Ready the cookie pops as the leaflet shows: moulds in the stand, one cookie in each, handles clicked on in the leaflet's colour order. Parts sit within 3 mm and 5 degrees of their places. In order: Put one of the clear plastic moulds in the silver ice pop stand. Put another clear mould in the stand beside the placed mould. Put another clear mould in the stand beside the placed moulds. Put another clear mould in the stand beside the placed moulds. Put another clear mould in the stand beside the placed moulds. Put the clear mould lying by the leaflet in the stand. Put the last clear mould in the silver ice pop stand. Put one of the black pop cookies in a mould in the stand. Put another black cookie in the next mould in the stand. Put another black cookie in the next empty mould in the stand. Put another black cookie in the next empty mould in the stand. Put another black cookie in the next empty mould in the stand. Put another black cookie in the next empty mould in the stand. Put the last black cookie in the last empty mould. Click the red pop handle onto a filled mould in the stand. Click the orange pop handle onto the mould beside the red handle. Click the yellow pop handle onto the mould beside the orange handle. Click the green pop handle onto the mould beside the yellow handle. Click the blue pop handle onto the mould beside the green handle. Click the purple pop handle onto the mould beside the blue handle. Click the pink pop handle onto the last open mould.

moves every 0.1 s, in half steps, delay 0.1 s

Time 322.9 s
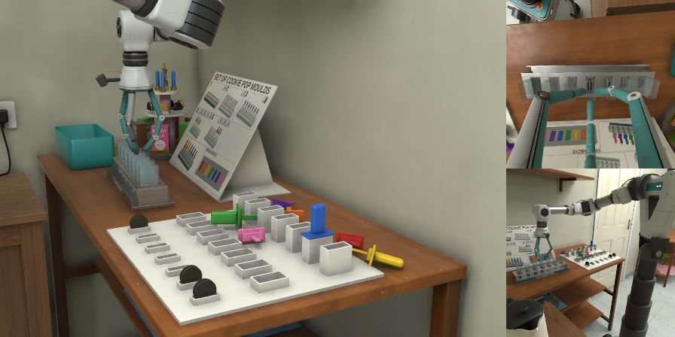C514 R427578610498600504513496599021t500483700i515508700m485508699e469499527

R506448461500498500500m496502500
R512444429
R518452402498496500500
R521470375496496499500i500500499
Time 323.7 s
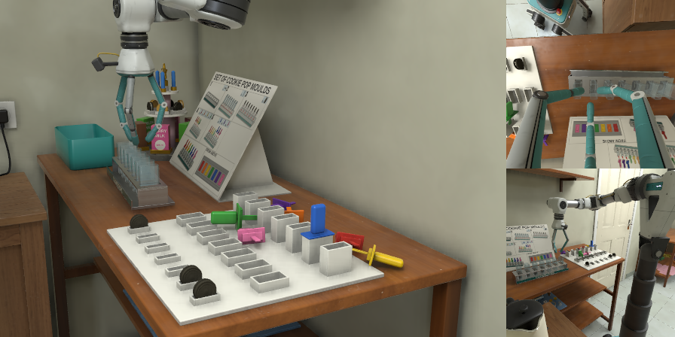C514 R433567581499600503510497599030t500479700i519511699m481510699e485489506

R526502352496496501500
R525516358496496499500
R522532364496496499500
R521554375496496499500
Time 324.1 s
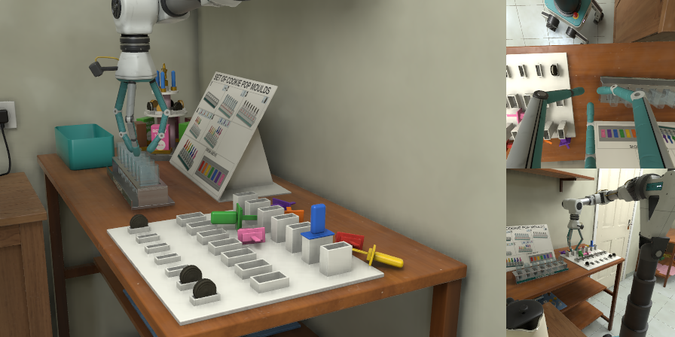C514 R439568555499600502507498600030t500479700i519511699m481510699e492477485

R520568387498496500500
R517574406498496500500
R512568427
R506552454498498500500
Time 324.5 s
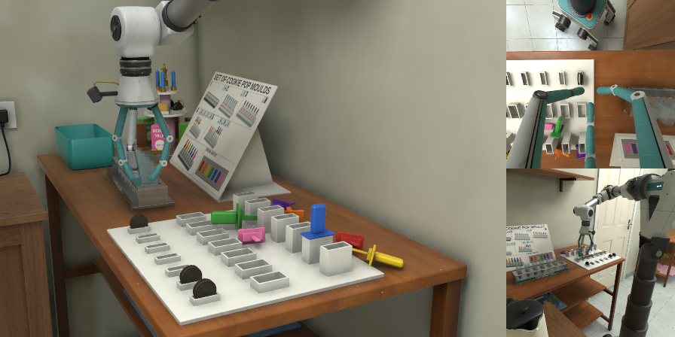C514 R443579535500600501505499600030t500479700i519511699m481510699e494467473

R502534475
R498516490
hold
hold
